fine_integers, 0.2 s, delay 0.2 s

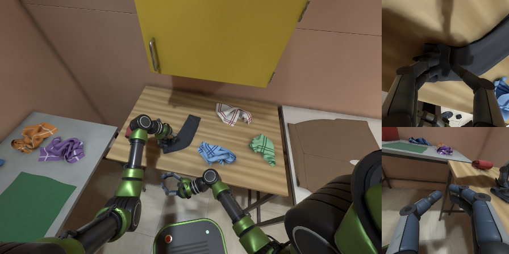R 367 80 800, 48 85 -21, 87 -42 26, 14, tips 0 -16 145, 12 15 147, -12 15 147. L 573 40 810, 3 -14 -99, 16 -98 14, 25, tips 0 22 145, 12 -20 147, -12 -20 147. Base. Head -9 54. Camera 103 -11 1595, 57 -9 -81, -15 -99 0
36652,7968,80011,-16730,-13086,-15833,1378,0,-1578,14538,1151,1513,14670,-1152,1509,14685,57282,4010,81029,29913,2514,296,2504,0,2186,14544,1152,-2029,14673,-1152,-2027,14712,0,0,0,-1517,9508

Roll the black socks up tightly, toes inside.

36675,7972,80011,-16731,-13085,-15830,1379,0,-1659,14601,1152,1520,14678,-1151,1455,14693,57074,4880,81274,27299,2306,438,1651,0,1738,14468,1152,-1607,14580,-1151,-1546,14627,21,3,3,-1517,9495
